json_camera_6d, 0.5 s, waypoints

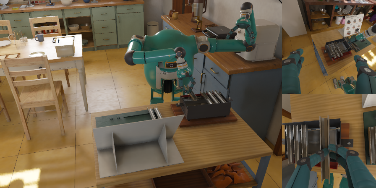R 286 -20 1518, 27 93 27, -95 29 -6, 0, tips 0 -9 145, 12 6 146, -12 7 146. L 612 -339 1551, -29 92 -27, -95 -24 21, 126, tips 0 75 145, 12 -74 147, -12 -74 147. Base. Camera 940, -3 -86 -51
{"right": {"position": [0.286, -0.020, 1.518], "rotation": [0.129, 0.240, -0.962, -0.955, 0.292, -0.055], "gripper": 0.000, "thumb": [0.000, -0.009, 0.145], "index": [0.012, 0.006, 0.146], "middle": [-0.012, 0.007, 0.146]}, "left": {"position": [0.612, -0.339, 1.551], "rotation": [-0.126, -0.316, -0.940, -0.949, -0.236, 0.207], "gripper": 0.126, "thumb": [0.000, 0.075, 0.145], "index": [0.012, -0.074, 0.147], "middle": [-0.012, -0.074, 0.147]}, "base": [0.000, 0.000, 0.000]}

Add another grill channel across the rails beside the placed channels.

{"right": {"position": [0.355, -0.005, 1.541], "rotation": [0.108, 0.231, -0.967, -0.958, 0.284, -0.040], "gripper": 0.000, "thumb": [0.000, 0.010, 0.135], "index": [0.012, -0.008, 0.139], "middle": [-0.012, -0.008, 0.138]}, "left": {"position": [0.611, -0.340, 1.550], "rotation": [-0.126, -0.317, -0.940, -0.949, -0.237, 0.207], "gripper": 0.126, "thumb": [0.000, 0.075, 0.145], "index": [0.012, -0.074, 0.147], "middle": [-0.012, -0.074, 0.147]}, "base": [0.000, 0.000, 0.000]}
